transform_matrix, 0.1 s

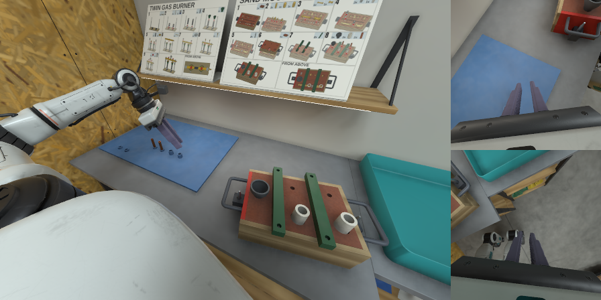R 330 -300 198, 0 1 -100, -26 -97 -1, 20. L 350 541 132, 33 -25 -91, -59 -80 0, 24. Base. Head 45 38. Camera 131 61 479, 56 55 -61, 70 -71 0
right matrix: 0.966 -0.259 0.001 0.330 -0.259 -0.966 0.006 -0.300 -0.001 -0.006 -1.000 0.198; gripper: 0.020
left matrix: 0.733 -0.594 0.332 0.350 -0.541 -0.804 -0.246 0.541 0.414 0.001 -0.910 0.132; gripper: 0.024
base: 0.000 0.000 0.000
head: 0.779 0.660

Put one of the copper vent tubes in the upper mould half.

left matrix: 0.784 -0.514 0.349 0.342 -0.470 -0.858 -0.208 0.594 0.406 -0.001 -0.914 0.126
